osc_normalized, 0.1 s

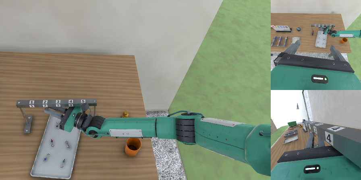R 775 -246 123, 96 25 9, 25 -97 1, 14. L 566 88 459, 49 -60 -63, -83 -54 -14, 110. Camera 327 65 902, 21 -61 -77, -85 -50 16

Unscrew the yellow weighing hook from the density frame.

[0.000, -0.001, 0.000, 0.000, 0.000, 0.000, 0.74, 0.000, 0.000, 0.000, 0.000, 0.000, 0.000, -1.00]
